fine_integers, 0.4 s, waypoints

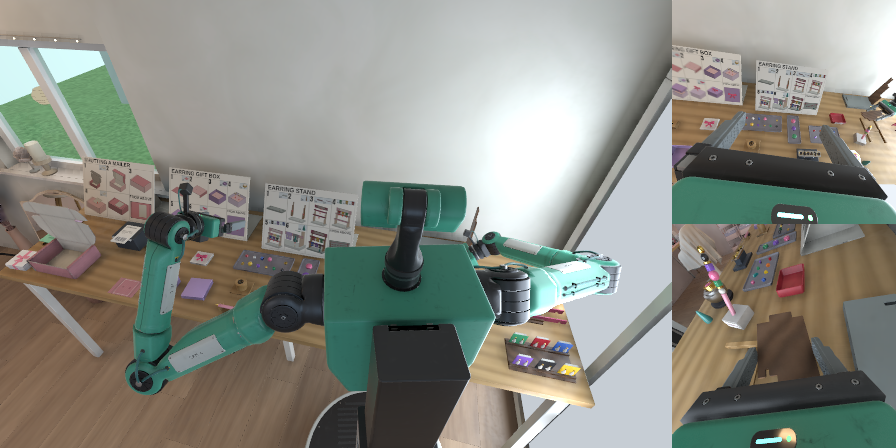R 510 -305 68, -6 83 -56, 98 -4 -18, 79. L 337 453 488, 80 -29 -53, -34 -94 0, 110. Base. Camera -404 135 1096, 76 0 -65, -2 -100 -2
50975,-30461,6833,-17014,-14802,-7202,7902,33655,45311,48784,25725,-4583,14241,11000,0,0,0

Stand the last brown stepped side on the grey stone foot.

52696,-29883,12612,-18034,-15541,-6289,6935,33639,45287,48797,25726,-4585,14243,11000,-1,0,-2
